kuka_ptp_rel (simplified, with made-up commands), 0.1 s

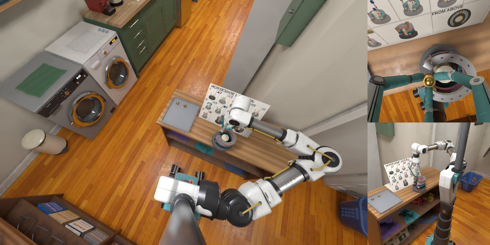R joints 106 53 -93 131 101 -90 -136, 453 -168 178, 1 0 -100, -83 -56 -1, 19, tips 0 -15 199, 15 9 199, -14 8 199. Torso joints 370. Base. Camera 59 7 1013, 40 11 -91, 25 -97 0

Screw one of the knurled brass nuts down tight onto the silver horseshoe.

PTP_REL {A1 -0.21, A2 3.85, A3 0.64, A4 2.00, A5 0.58, A6 -0.74, A7 -5.44}
GRIP(4.8)
